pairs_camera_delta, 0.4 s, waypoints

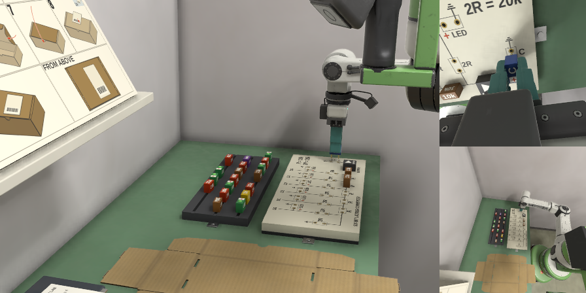R 313 1 1603, 0 95 31, 26 -30 92, 15. Base. Camera 530, 0 -95 -30

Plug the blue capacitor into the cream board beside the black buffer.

position x=-1 y=+12 z=+4 rotation rx=-0.1 ry=+0.0 rz=+0.1 grip=-15 | base forward=+0 left=+0 turn_left=+0.0
